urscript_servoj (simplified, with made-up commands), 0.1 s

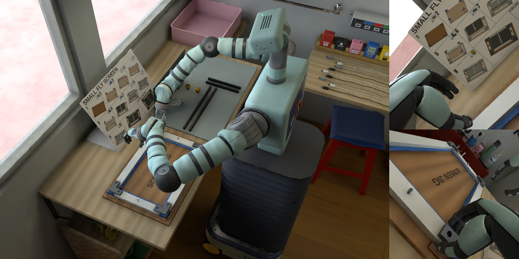R joints 98 10 -127 58 -6 32 84, 494 85 45, 2 0 -100, -5 100 0, 32, tips 13 17 105, 18 62 105, 3 62 105. L joints 52 68 -60 113 53 -71 89, 521 253 127, 10 0 -99, -99 0 -10, 42, tips 12 -12 105, 18 -66 105, 3 -66 105. Torso joints 288. Base. Camera -153 1077 1384, 28 -60 -75, -91 -43 0
right: servoj([1.7062, 0.1798, -2.2178, 1.0177, -0.1071, 0.5668, 1.4711])
right: rq_move(153)
right: set_thumb([0.013, 0.017, 0.105])
right: set_index([0.018, 0.062, 0.105])
right: set_middle([0.003, 0.062, 0.105])
left: servoj([0.9032, 1.1787, -1.0498, 1.9699, 0.9291, -1.2328, 1.5526])
left: rq_move(122)
left: set_thumb([0.012, -0.012, 0.105])
left: set_index([0.018, -0.066, 0.105])
left: set_middle([0.003, -0.066, 0.105])
set_torso([0.288])
set_base([0.000, 0.000, 0.0000])

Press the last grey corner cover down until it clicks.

right: servoj([1.7258, 0.1930, -2.2164, 1.0436, -0.1045, 0.5622, 1.4786])
right: rq_move(154)
left: set_thumb([0.012, -0.011, 0.105])
left: set_index([0.017, -0.067, 0.105])
set_base([0.000, 0.000, -0.0002])
